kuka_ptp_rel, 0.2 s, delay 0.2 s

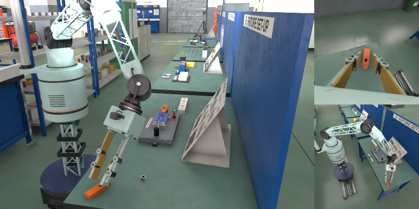R joints 144 66 74 -59 45 -61, -903 -426 53, -49 39 -78, 62 78 0, 46. Torso joints 220. Base. Camera -1640 -615 586, 94 -1 -35, -1 -100 0

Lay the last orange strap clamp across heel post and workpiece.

PTP_REL {A1 0.21, A2 0.57, A3 -0.47, A4 -0.16, A5 -0.16, A6 0.01}
